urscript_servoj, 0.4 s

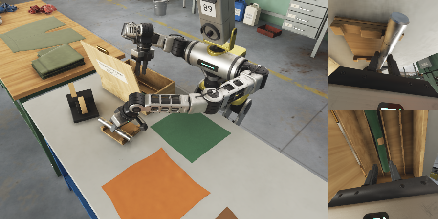R joints 110 68 -73 131 107 -105 -23, 328 -247 137, 23 -1 -97, -97 2 -24, 31. L joints 91 -6 -81 37 -81 66 -48, 608 -119 43, 20 -51 -84, 98 7 19, 25. Torso joints 227. Base. Camera 1009 524 780, -56 -51 -66, -67 74 0
servoj([1.9214, 1.1840, -1.2825, 2.2867, 1.8656, -1.8391, -0.3989]) # right
rq_move(182) # right
servoj([1.5896, -0.1114, -1.4147, 0.6484, -1.4210, 1.1560, -0.8449]) # left
rq_move(197) # left
set_torso([0.227])
set_base([0.000, 0.000, 0.0000])

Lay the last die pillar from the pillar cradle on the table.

servoj([1.9218, 1.1845, -1.2822, 2.2889, 1.8659, -1.8387, -0.3974]) # right
servoj([1.6345, -0.1092, -1.3952, 0.6420, -1.4022, 1.1974, -0.8425]) # left
rq_move(255) # left
